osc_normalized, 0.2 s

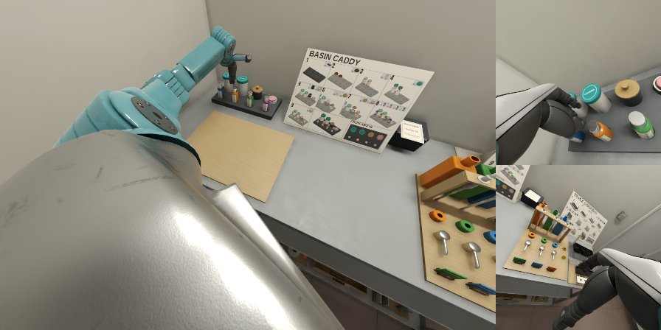R 460 -391 262, 0 -1 -100, 100 0 0, 96, tips 15 -12 123, 21 106 124, 4 106 125. L 475 721 124, 3 1 -100, -53 -85 -3, 10, tips 16 -47 121, 21 -90 128, 5 -53 124. Base. Camera 107 59 537, 32 47 -82, 83 -56 0

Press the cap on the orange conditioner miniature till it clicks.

[0.000, 0.000, 0.000, 0.000, 0.000, 0.000, -1.00, 0.000, 0.000, 0.000, 0.000, 0.000, 0.000, 0.000, 0.000, 0.000, 0.024, -0.040, -0.032, 0.000, 0.000, 0.000, 0.81, 0.000, 0.000, 0.000, 0.000, 0.000, 0.000, 0.000, 0.000, 0.000, 0.000, 0.000, 0.000]
